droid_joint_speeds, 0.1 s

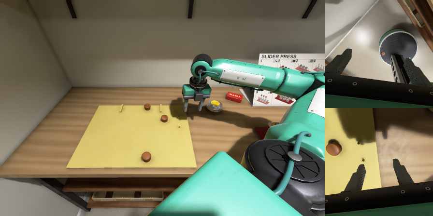R joints 79 89 -75 125 -88 93 -112, 410 -451 116, 1 0 -100, -54 -84 -1, 58. L joints 6 121 22 127 132 -92 42, 350 351 328, 0 1 -100, 0 -100 -1, 110. Torso joints 620. Base. Head -37 42. Camera 120 -51 538, 59 -45 -67, -61 -80 0

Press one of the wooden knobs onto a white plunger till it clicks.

[0.16, -0.65, -0.28, -0.27, -0.14, 0.00, 0.10, 0.47, 0.01, 0.00, 0.00, 0.00, 0.01, -0.01, 0.00, 0.00, -0.003, 0.000, 0.000, 0.00, 0.00, 0.00]
